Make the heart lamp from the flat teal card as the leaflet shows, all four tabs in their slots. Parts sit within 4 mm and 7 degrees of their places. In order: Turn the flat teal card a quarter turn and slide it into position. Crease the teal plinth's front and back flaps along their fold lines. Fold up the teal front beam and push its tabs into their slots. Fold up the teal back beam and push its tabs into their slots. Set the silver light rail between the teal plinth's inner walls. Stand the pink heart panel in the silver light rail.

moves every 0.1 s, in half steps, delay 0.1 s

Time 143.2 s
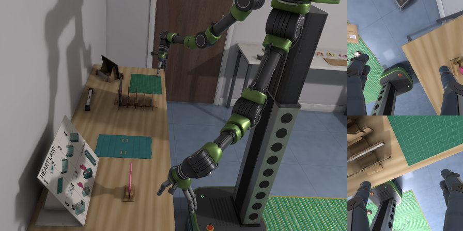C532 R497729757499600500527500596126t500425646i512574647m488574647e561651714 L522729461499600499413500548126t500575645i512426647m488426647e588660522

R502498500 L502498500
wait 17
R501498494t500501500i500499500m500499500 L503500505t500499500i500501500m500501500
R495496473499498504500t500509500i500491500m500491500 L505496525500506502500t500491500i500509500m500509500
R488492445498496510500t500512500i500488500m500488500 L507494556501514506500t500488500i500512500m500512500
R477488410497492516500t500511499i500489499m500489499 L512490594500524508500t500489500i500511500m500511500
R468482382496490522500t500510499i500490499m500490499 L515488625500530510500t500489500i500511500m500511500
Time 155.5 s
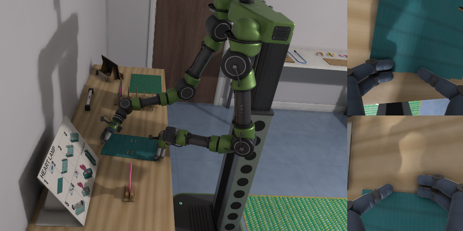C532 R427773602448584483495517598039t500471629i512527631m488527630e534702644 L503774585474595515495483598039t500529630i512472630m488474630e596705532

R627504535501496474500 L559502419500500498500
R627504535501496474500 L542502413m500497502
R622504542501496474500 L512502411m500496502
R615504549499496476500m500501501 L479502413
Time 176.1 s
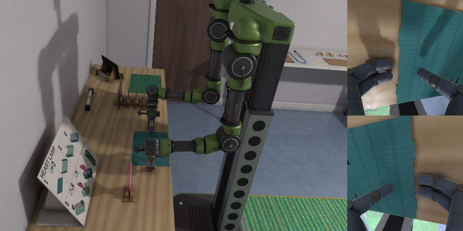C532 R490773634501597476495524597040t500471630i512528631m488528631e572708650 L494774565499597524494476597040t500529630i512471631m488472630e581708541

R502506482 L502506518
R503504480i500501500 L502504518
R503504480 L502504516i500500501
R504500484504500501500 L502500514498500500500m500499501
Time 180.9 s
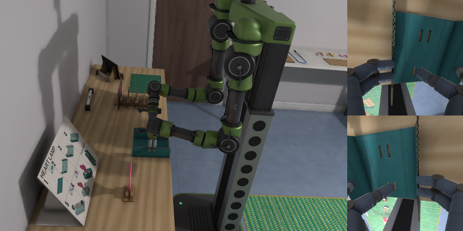C532 R491757617501597477493523597034t500474630i512525630m488525629e576708651 L494757583498597523494477597032t500526629i512476630m488477630e580708539

R499512556502500498500t500504500i500496501m500496501 L506512442498500500500t500498500i500500501m500500501
R498514560504500499500t500502499i500499500m500500501 L506514440496500499500t500493497i500505499m500505499
R499514556506500501500t500507496i500495498m500495498 L504514442494500499500t500487493i500510496m500510496
R500514548506500501500t500512493i500491496m500491496 L505514450494500499500t500487492i500511495m500511495
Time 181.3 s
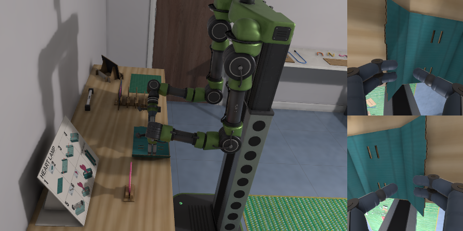C532 R491759625502597478494522597025t500479629i512521630m488521630e575708650 L494759574499597522494478597024t500521629i512480630m488480630e582708540

R501512536506500501500t500501500i500499500m500499500 L505512464494500501500t500504503i500497502m500497502
Rt500495503i500502502m500502502
hold
R500500502t500496502 L501500496
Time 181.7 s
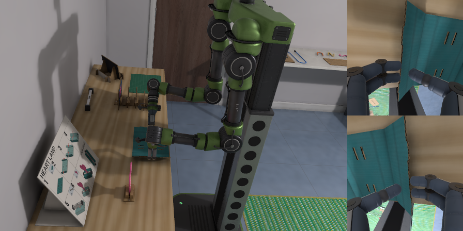C532 R491762632502598480494520598017t500484627i512517629m488518629e574708650 L495761567499598520494480598016t500517627i512484629m488484629e583707541

hold
hold
R502510500496500501500 L504508503
R504522501490500501500 L503516504
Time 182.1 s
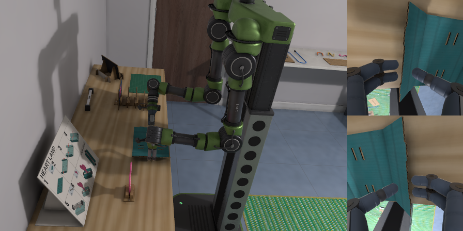C532 R490762632502598481494519598022t500480629i512519630m488519630e574708650 L494762567498598519494481598022t500520629i512481630m488481630e583707541

R503536494486500500500 L503530508506500499500
R504540486 L501538510510500499500
R503538480504500501500 L500538516500500500500
R503530478522500501500 L501532520484500500500
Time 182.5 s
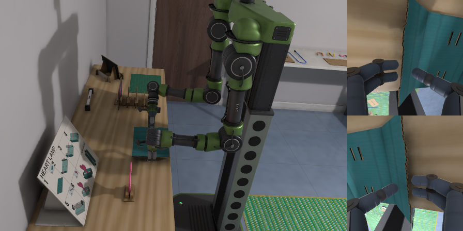C532 R491766631502597475494525597022t500480629i512519630m488519630e574708650 L495765568499598521494479597022t500520629i512481630m488481630e582708541

R504520484536500503500 L502522518470500500500
R503512492542500503500 L503516510460500499500
R502510500544500504500 L502512502458500498500
R501510504546500504500 L502510498456500498500
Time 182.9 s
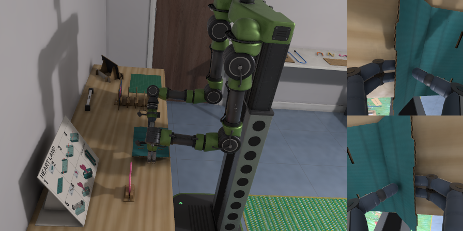C532 R491771629501600490493510599022t500480629i512519630m488519630e575708651 L494770571500600509494491599022t500520629i512481630m488481630e581708540

R501512504546500502500 L501512494456500498500
R501514506546500502500 L501514494454500498500
R501522508546500502500t500500501 L501520492454500498500
R501528510546500504500t500500501i500497498m500497498 L502528488454500496500
